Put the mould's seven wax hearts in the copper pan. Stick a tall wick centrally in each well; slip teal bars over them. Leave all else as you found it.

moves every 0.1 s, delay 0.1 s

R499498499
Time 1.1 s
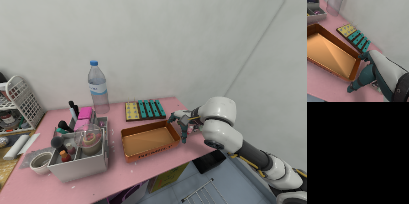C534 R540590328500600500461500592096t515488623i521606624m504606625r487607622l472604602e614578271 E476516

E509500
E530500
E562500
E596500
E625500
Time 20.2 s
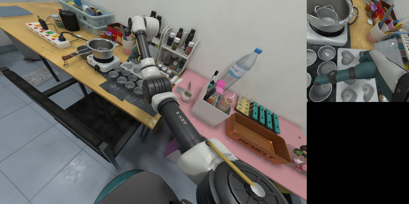C551 R495596398507596472457528586096t595477582i520542563m503636616r488603623l479537555e519569318 E462536

R500498498m504504497
Rm504505497
Rm503505496
hold
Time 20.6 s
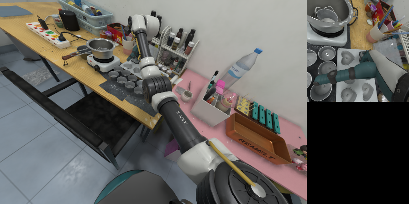C551 R495595398507596472457528586096t595477582i520542563m505636616r488603623l479537555e519569318 E462536

R501497498m501505496
R504493497501499501500m500505497
R509487496503499501500m499504498
R517481493505497502500m499503498
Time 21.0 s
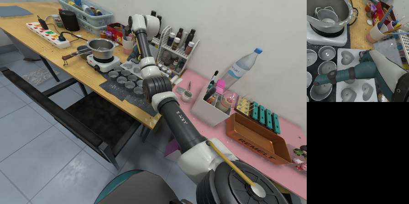C551 R496594398507596473456527586096t595477582i520542563m504636616r488603623l479537555e520570318 E462536

R525476491507496502500m500504498
R533472489508495503500m501504497
R536471488509494503500m503504497
R536473487509494503500m504503497
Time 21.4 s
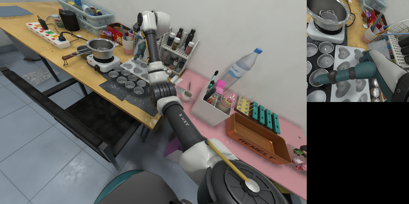C551 R505586395505598482452518586096t595477582i520542563m503636616r488603623l479537555e528576318 E462536

R533477487507495503500m505504497
R527483489505497502500
R519488492503498502500
R509494495m502505497
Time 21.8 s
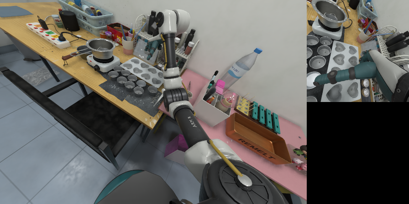C551 R518578391502600493445507583096t595477582i520542563m505635616r488603623l479537555e544581318 E462536

R503496498m500505496
R500498499500500500500m499506496
Rm499506496
Rm499504497
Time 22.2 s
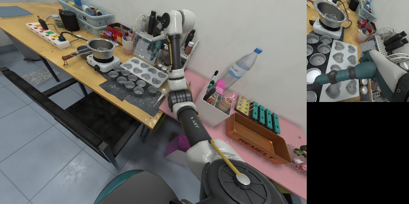C551 R520576391501600494444506583096t595477582i520542563m504636616r488603623l479537555e547581318 E462536

Rm501504497
R500494498m503504498
R500485498501500500500m505503498e499487498
R500474498m505503498e498475495
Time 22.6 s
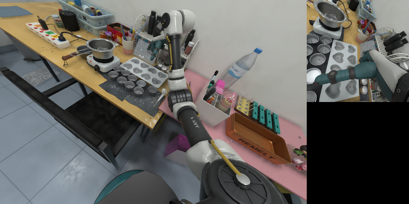C551 R520576391501600494444506583096t595477582i520542563m503636616r488603623l479537555e547580318 E462536

R501466497502500501500e497466493
R500470497e496467494
R499475499m501505496e496469494
R499478500m500505496e495470494
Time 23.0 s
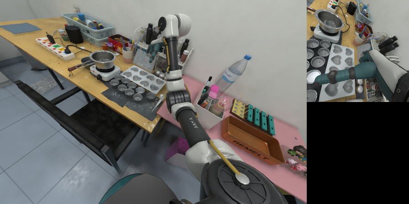C549 R515576396501600496444504582096t595477582i520542563m505635617r488603623l479537555e542581322 E462536

R499480499m499505496e497472493
R499482498499500499500m499505497e497473493
R499488499m500504498e498476492
R499497499m501503498e499487495
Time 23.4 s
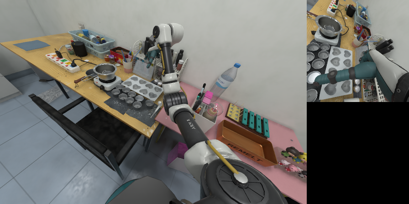C546 R510580401501600495443504582096t595477582i520542563m503636616r488603623l479537555e536581325 E462536

R500501499m503503498
Rm504503498
Rm505504497
hold
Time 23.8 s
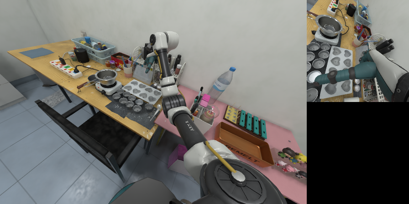C545 R508586403502600494443506582096t595477582i520542563m504636616r488603623l479537555e534583325 E462536

Rm503505496
Rm502506496 B499500498
Rm500506496 B494502490
Rm499505496 B487505477
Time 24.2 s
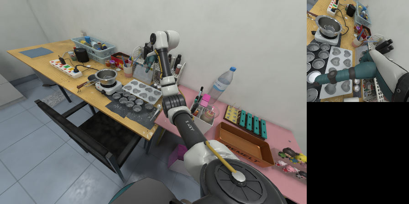C545 R508585403502600495443505582096t595477582i520542563m505636616r488603623l479537555e535583325 E462536

Rm498505496 B479509461
B471513448
Rm500503498 B465516437
Rm503501500 B461518430
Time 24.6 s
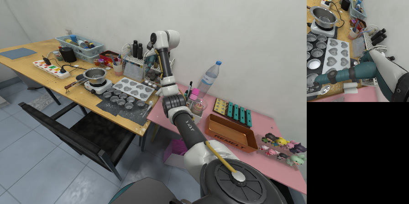C546 R508585402502600495443505582096t595477582i520542563m502637615r488603623l479537555e535583324 E462536

R499498499m505500501 B459518426
Rm505499501 B459519424
Rm504501499 B461518427
Rm502504497 B464517433
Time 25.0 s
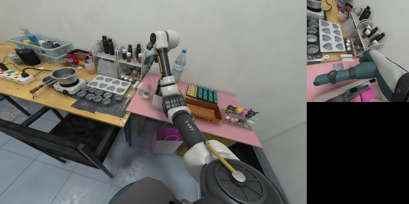C546 R508585403501600495443505582096t595477582i520542563m505634618r488602623l479537555e534583325 E462536

Rm500506496 B468514442
Rm498506496 B475511454
Rm497506496 B482508467
Rm497506496 B491504483
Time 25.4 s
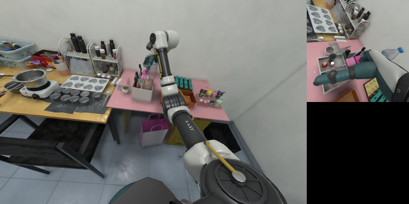C545 R507584404501600495443505582096t595477582i520542563m504635617r488602623l479537555e533583326 E462536

Rm499506496
Rm502506496
Rm505505496
Rm505504497
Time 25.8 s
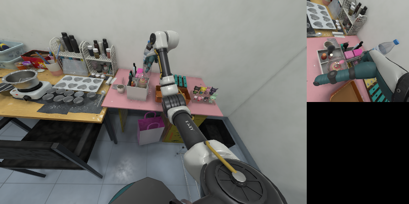C545 R507585404501600495443505582096t595477582i520542563m501637616r488603623l479537555e534583325 E462536

Rm505504497
Rm505504497
hold
Rm503504497
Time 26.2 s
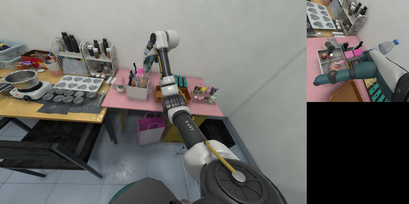C545 R508585403501600495443505582096t595477582i520542563m505636616r488603623l479537555e534583325 E462536

Rm501504498
Rm500503498
R501498498m498503498
R507501496499498499500m498504497
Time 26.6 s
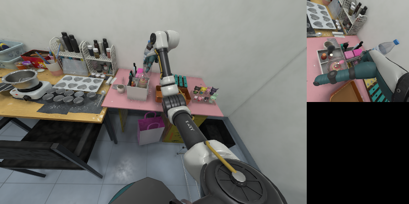C545 R508585403501600495443505582096t595477582i520542563m505636616r488603623l479537555e534583325 E462536

R514505493498496499500m498505497
R524511489497493498500m500505497
R532516485495491497500m503505497
R539521483494489496500m505505496
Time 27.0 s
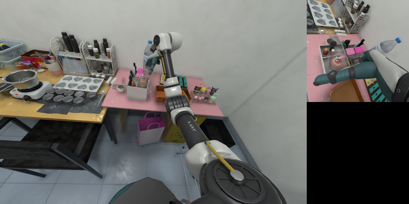C545 R513587401503600492439508579096t595477582i520542563m501636616r488603623l479537555e540585325 E462536

R541523482494489496500m505504497
R541526481493488496500m505503497
R540526480493488496500
R537524481494489496500
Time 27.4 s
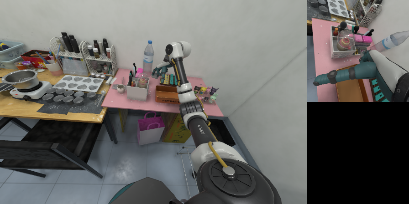C545 R529598394511598485428518567096t595477582i520542563m505636616r488603623l479537555e558587321 E462536

R533521483495490496500m501505497
R524517487496493497500m499504498
R515512491498495499500m498503498
R507506495499498499500m498503498
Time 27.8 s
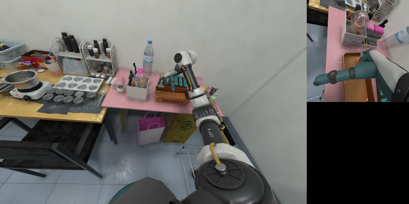C545 R542607388519596480421527555096t595477582i520542563m505636616r488603623l479537555e572587317 E462536

Rm499504498
Rm501504498
Rm503504497
R500498498m505504497
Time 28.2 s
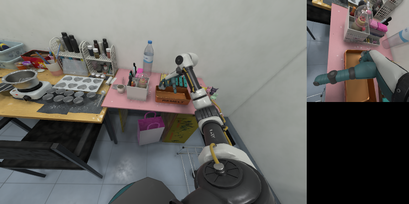C545 R544609387520596479420528553096t595477582i520542563m502636617r488602623l479537555e574587316 E462536

R501504498m505503497
R503512498501501501500m505504497
R503521499
R502526499m502505496
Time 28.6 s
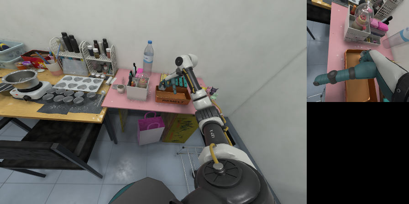C545 R545611387519596479420528553096t595477582i520542563m506635616r488603623l479537555e576588315 E462536

R500527499500500500500m500505496
R499524498m498505496
R499518498m497503498
R500513498m497502499
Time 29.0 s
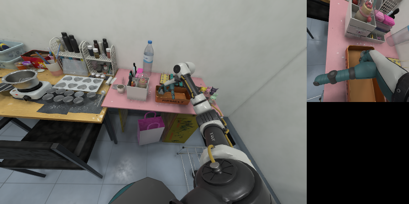C545 R545622387519596479420527554096t595477582i520542563m504636615r488603623l479537555e577591312 E462536

R501506498m499500501
R500502498m502499502
R500499499m505499501
Rm505502499
